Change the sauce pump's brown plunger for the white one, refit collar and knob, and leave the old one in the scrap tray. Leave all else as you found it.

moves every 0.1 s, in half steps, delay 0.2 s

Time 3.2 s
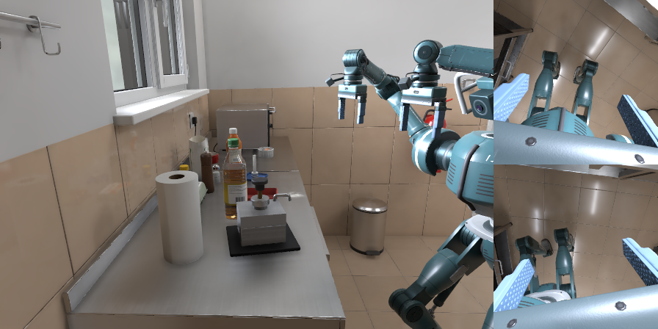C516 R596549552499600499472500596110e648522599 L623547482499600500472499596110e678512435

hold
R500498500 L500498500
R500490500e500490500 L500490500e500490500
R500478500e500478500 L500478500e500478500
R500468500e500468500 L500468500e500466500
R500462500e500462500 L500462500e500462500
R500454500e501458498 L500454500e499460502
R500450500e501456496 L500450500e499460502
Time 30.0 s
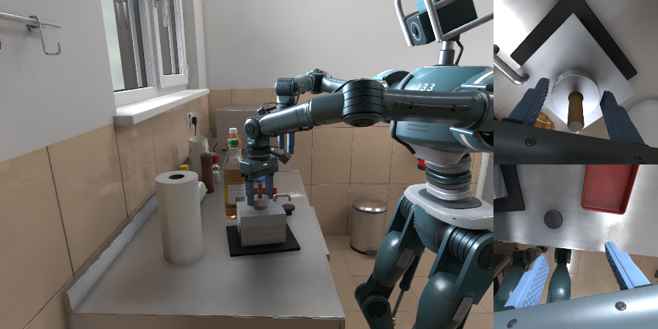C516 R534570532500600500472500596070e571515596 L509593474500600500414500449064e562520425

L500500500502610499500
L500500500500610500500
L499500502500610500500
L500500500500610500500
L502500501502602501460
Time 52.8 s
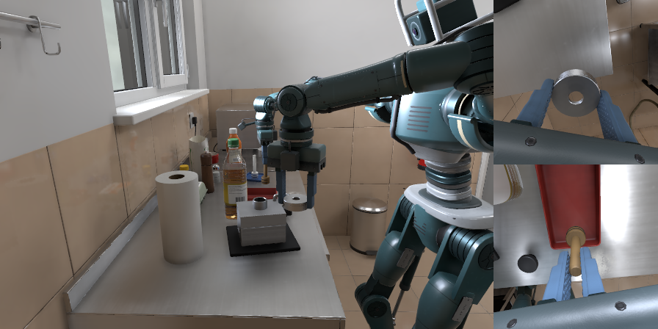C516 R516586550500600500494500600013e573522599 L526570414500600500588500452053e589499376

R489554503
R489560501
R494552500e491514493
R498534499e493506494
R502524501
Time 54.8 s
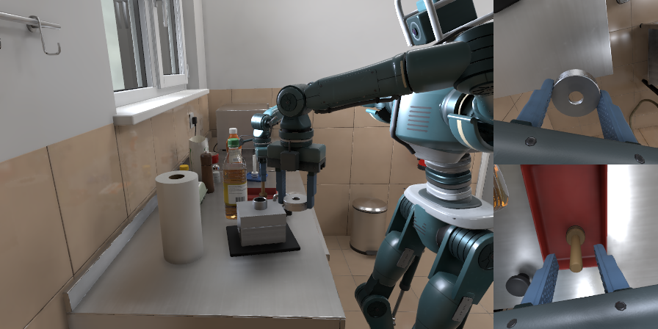C516 R514599552500600500497500600048e570526597 L526570414500600500588500452053e589499376

R493448577500522500500
R490474593500524500500
R488492599500528500500
R489498603500532500500
R490500601500532500500e524500517
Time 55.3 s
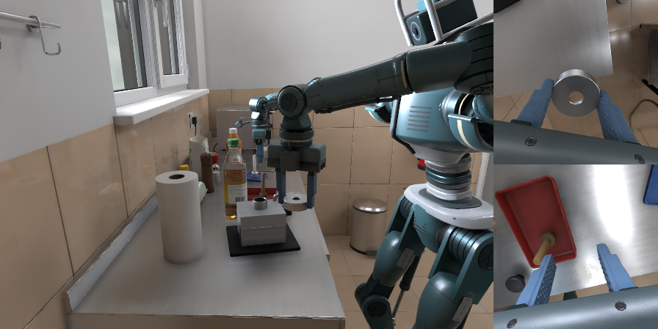C516 R512588573500600500519500598052e579524605 L526570414500600500588500452053e589499376

R490500601500530500500e516494511
R490500601500528500500
R489500603500526500500
R490500599502522501500
R489500595502516501500
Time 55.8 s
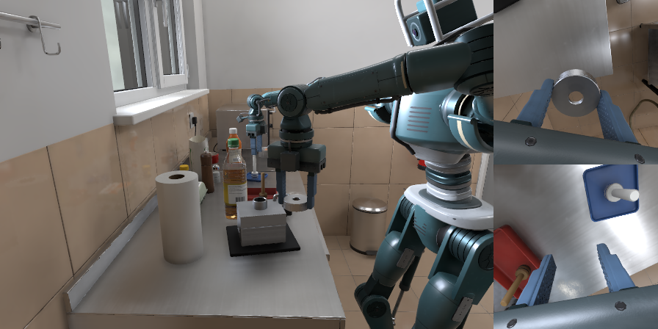C516 R510588601500600499545501589052e584524608 L526570414500600501588500452053e589500376

R491500574500510500500
R494500550500506500500
R497500524
hold
R500500500
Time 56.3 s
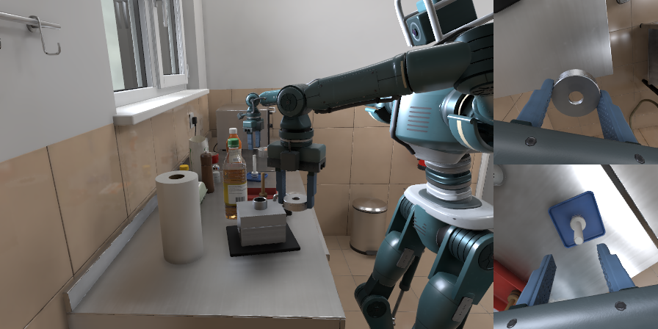C516 R508588619500600499553501585052e581525606 L526570414500600500588500452053e589500376

hold
R500502500502500501488
R498516501
R496532505
R496540505
R497542503
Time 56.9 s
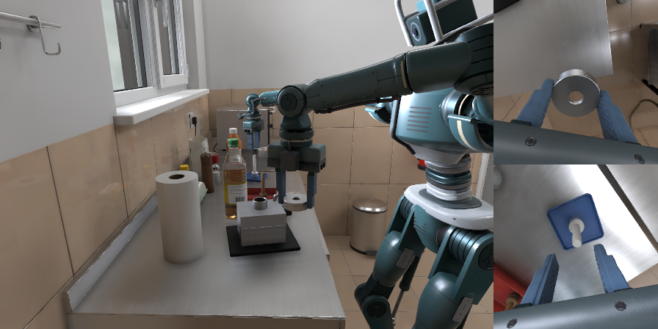C516 R508590619500600500553500585040e581526606 L526570414500600500588500452053e589500376

R498540501
R499538502
R500534500
R500528500
R500516500
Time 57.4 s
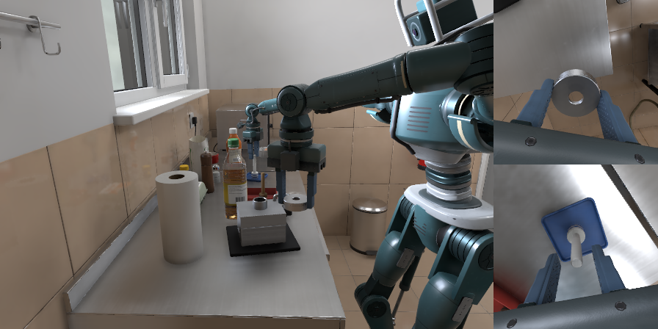C516 R507601620500600500553500585040e579530604 L526570414500600500588500452053e589500376

hold
hold
hold
R500498500500500500460
hold
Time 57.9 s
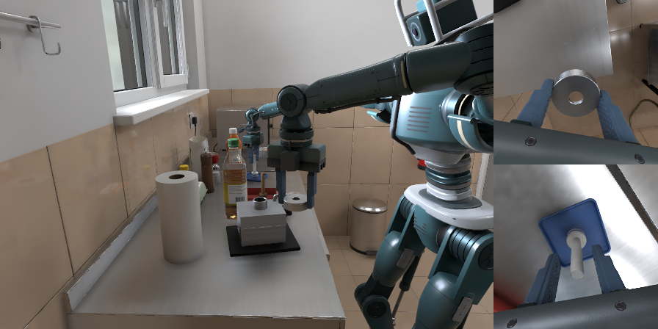C516 R507604620500600500553500585040e578531604 L526570414500600500588500452053e589500376

R500500500
hold
hold
hold
R500488500500502500500
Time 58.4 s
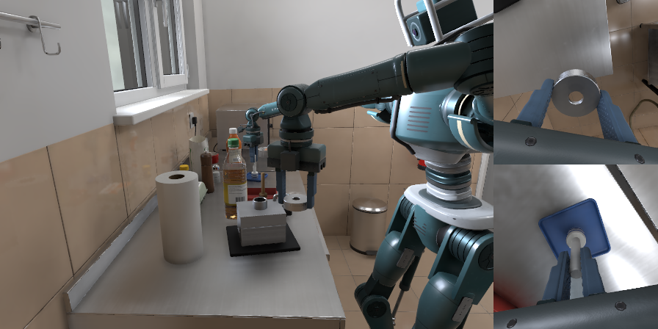C516 R507604620500600500553500585013e578531604 L526570414500600500588500452053e589500376

R500466500500508500500
R500436500500516500500
R501412498500520500500
R503402488500526500500
R505404474501530498500e513462506
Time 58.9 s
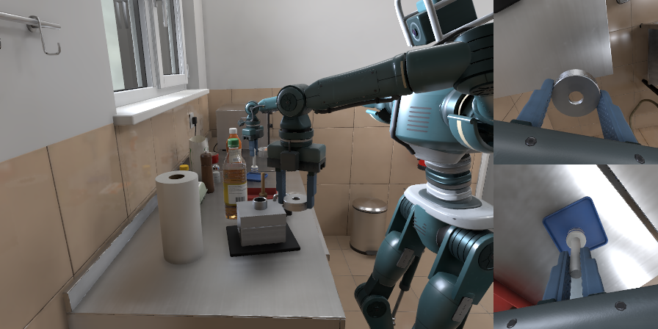C516 R507591620500600500562500579013e580526605 L526570414500600500588500452053e589500376

R509414455501532498500e515464506
R513434433500532500500
R516454415500530500500
R517476405500528500500
R517490399500528500500
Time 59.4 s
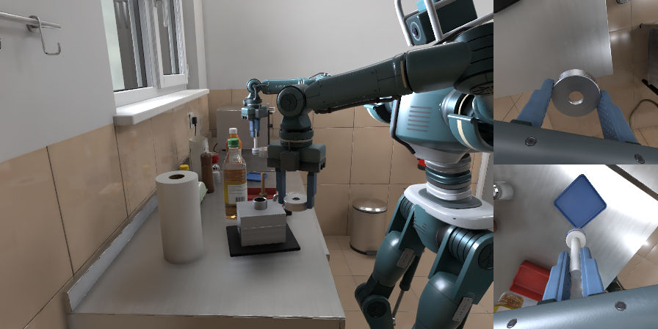C516 R510570605500600501582500558013e585519608 L526570414500600500588500452053e589500376

R518496399498526499500
R518496399498524499500
R517498399500524500500e483488487
R517500397500524500500
R519498397500526500500
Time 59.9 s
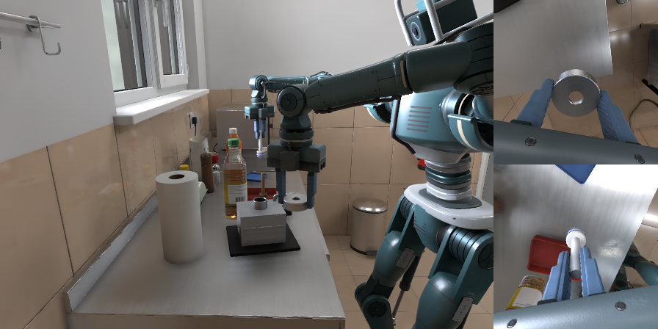C516 R514569577500600501593500536013e583517606 L526569414500600500588500452053e589499376

R518498399500526500500
R517498399498524499500
R517498399498524499500e464484465
R517498399499526502500
R513496398499526502500
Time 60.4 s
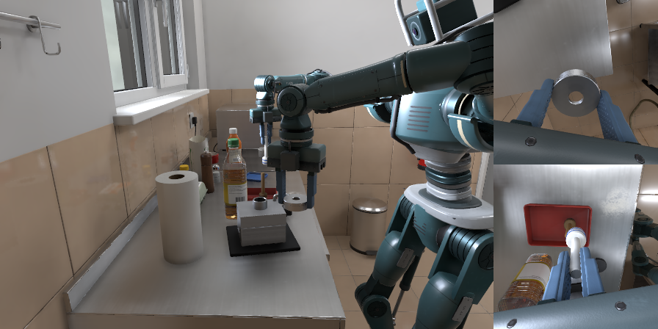C516 R519568548500600500599499513013e573514598 L526570414500600500588500452053e589500376

R508498398500524500500
R502498399500524500500
R496498399500526500500
R489498399499526502500e458486421
R484500398499526502500e462484414
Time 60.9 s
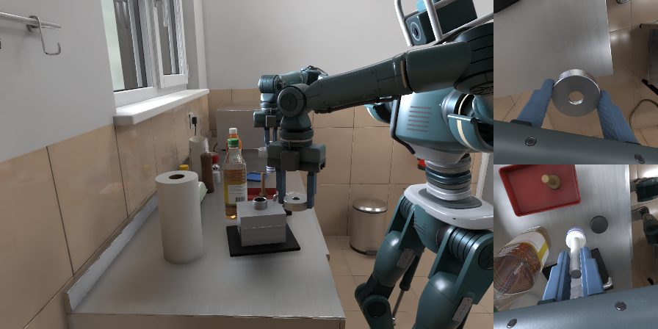C516 R520568520501600501599500489013e561511582 L526570414500600500588500452053e589500376

R476500402499524502500
R472500402498524499500
R467500403498524501500
R466500407499524502500
R469498418499520502500
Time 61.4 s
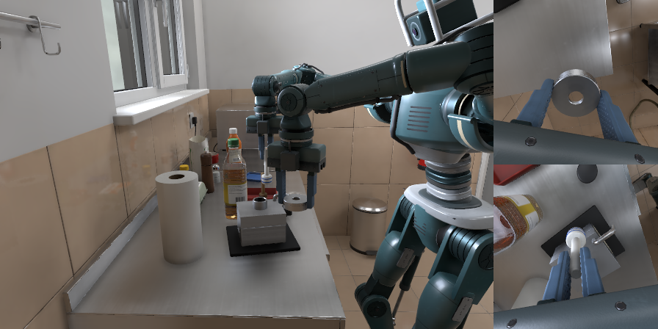C516 R513568492501600500594499466013e551510556 L526570414500600500588500452053e589500376

R478498440499516502500
R485500465499510502500
R493500488
hold
hold
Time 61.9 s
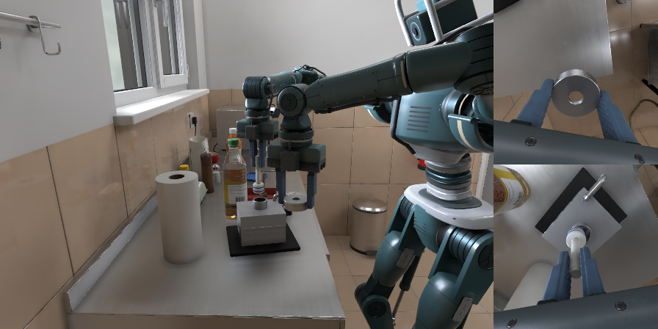C516 R507568478500600500589500454013e550511539 L526570414500600500588500452053e589500376

hold
R505508491
R507518481
R506524485
R503524497
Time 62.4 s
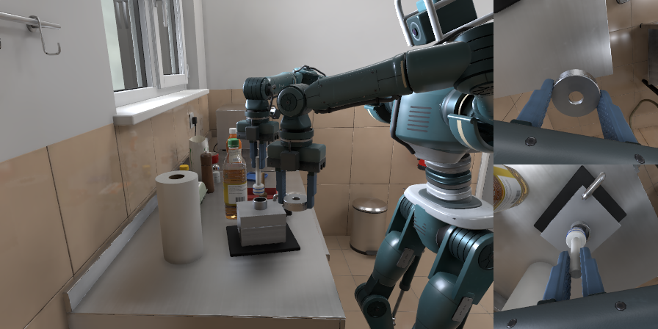C516 R508570476500600500589500454013e550512538 L526570414500600500588500452053e589500376

R501522502
R499518502
R500512500
hold
hold
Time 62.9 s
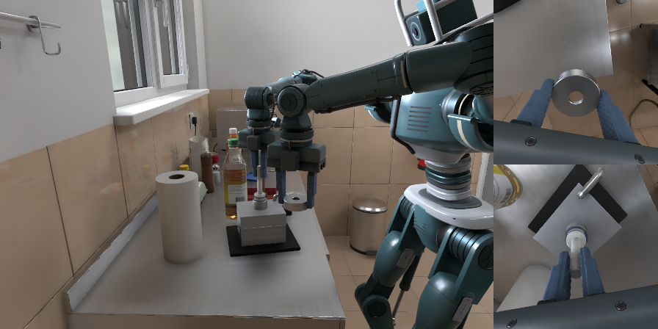C516 R509575475500600500589500454013e549515538 L526570414500600500588500452053e589500376

hold
R500520500
R500540500
R500550500
R500546500
R500538500
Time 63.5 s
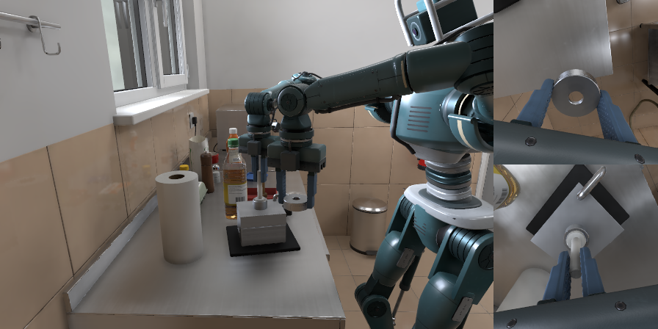C516 R509581475500600500589500454013e549518538 L526570414500600500588500452053e589500376

R500526500
R500512500
hold
hold
R500506500500500500532
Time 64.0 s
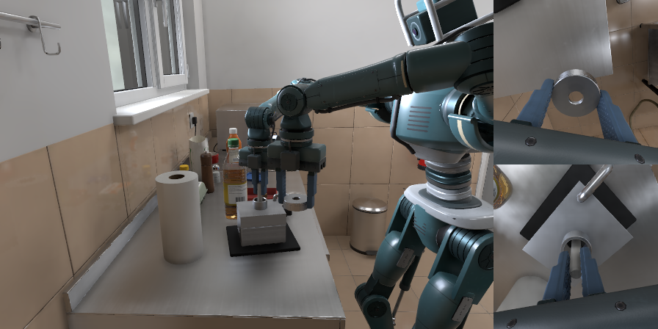C516 R509587475500600500589500454013e549521537 L526569414500600500588500452053e589500376

hold
hold
hold
hold
hold
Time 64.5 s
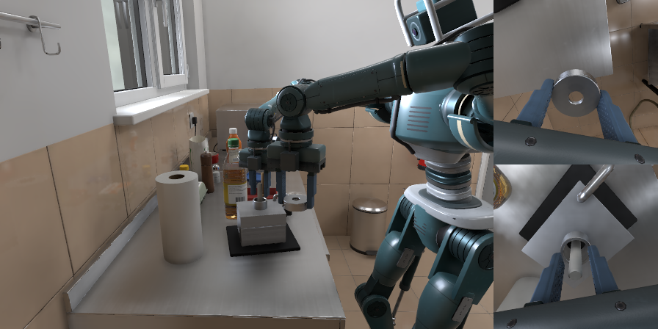C516 R509588475500600500589500454040e549522538 L526570414500600500588500452053e589500376

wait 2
R500496500
R500486500500492500500
R500474500501482498500
R500460500501474498500
R501452502500468500537
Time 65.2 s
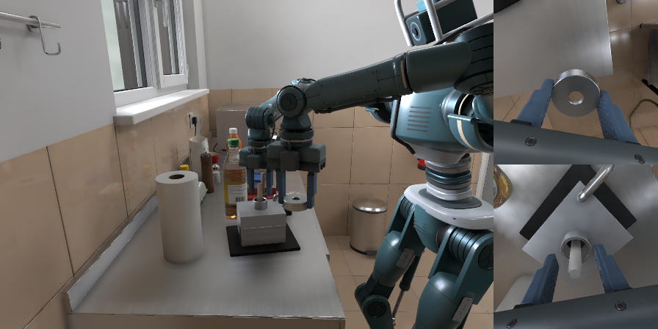C516 R509586475500600500591500458045e549520538 L526570414500600500588500452053e589500376

R504454509500464500500
R510462517500464500500
R516478530500464500500
R524490540501464498500
R529498546501464498500
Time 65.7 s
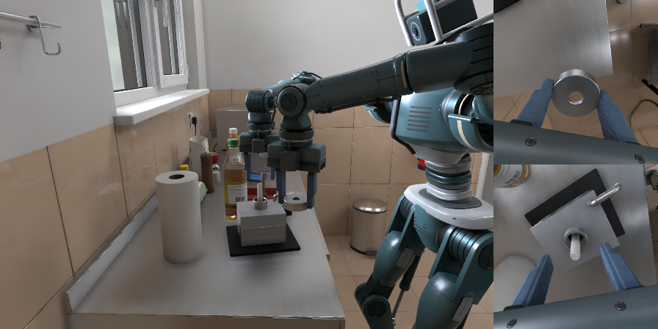C516 R510575478500600500599501489068e549515543 L526570414500600501588500452053e589500376

R530500548500464500500 L499498504
R527500549500464500500e509490557 L496500522500502500500
R527500549501464498500 L492502543500506500500
R528500548501464498500 L487504567500508500500
R529500550501464498500 L484506585500508500500
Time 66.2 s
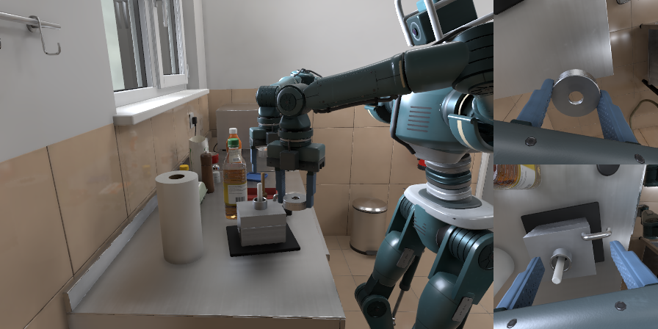C516 R518574491499600500597501524082e551513559 L526570417500600501587500451053e586499379

R529500550501464498500 L483506595499508502500
R528500548501464498500 L483504597499510502500
R527502545500464500500 L481506594500510500500
R525506543500466500500 L481506594500508500500
R524510540501466498500 L483506595502510501500
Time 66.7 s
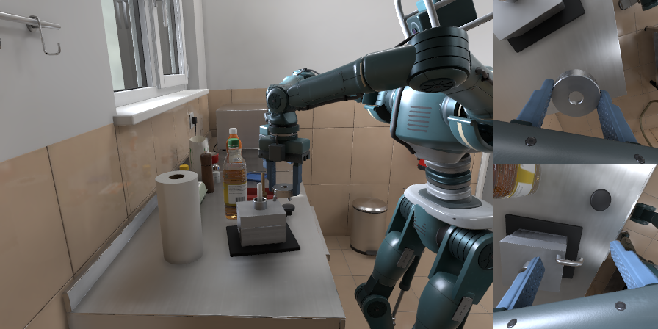C516 R526574504500600500583500556082e556514574 L521571442500600500582500443053e575500395

R521514537501464498500 L481504596502510501500
R518520532501464498500 L482506593500510500500
R517526528501464498500 L483506587500508500500e477510581
R514530523500464500500 L486504569500506500500
R512534518500464500500 L491502545501504502500
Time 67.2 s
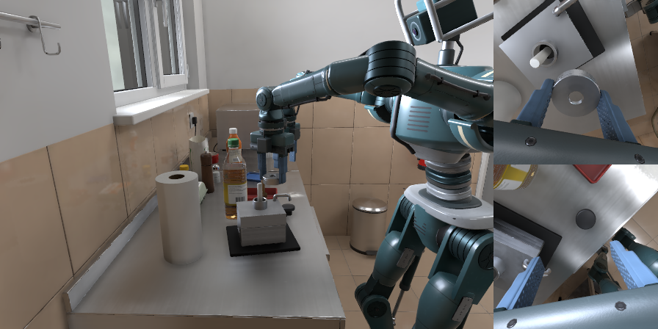C516 R532578514500600500559500581082e561517583 L516573468501600500577499436053e566503417

R509540513501464498500 L498502522
R506544508501464498500 L498500506500502500500
R505548505500464500500
R501552502498464499500
R499554502500464500500e497518497
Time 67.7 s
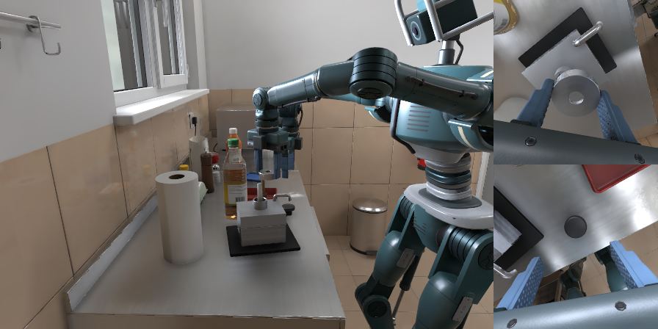C516 R534589518500600500528499596082e562522586 L515574476500600500575500434053e565505423

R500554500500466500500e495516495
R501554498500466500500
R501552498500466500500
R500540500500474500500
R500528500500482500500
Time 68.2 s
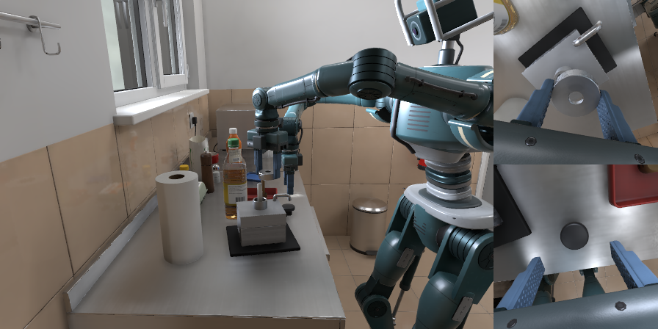C516 R535604518500600500494500600082e561528585 L515574476500600500575500434053e565505423

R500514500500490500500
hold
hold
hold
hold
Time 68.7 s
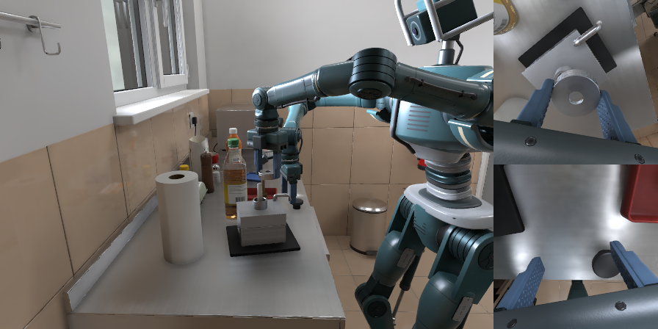C516 R535610518500600500482500598082e560530584 L515574476500600500575500434053e565505423

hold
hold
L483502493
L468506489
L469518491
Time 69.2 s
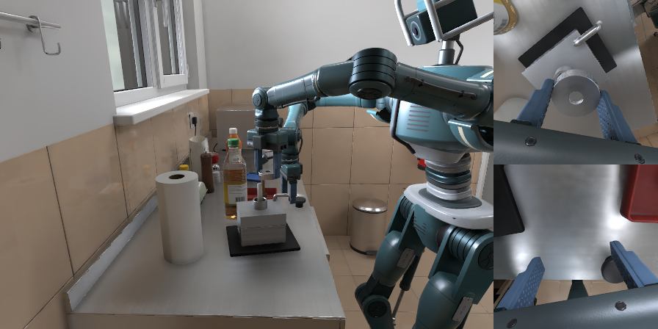C516 R535609518500600500482500598082e560530584 L514574476500600500575500434053e565505423

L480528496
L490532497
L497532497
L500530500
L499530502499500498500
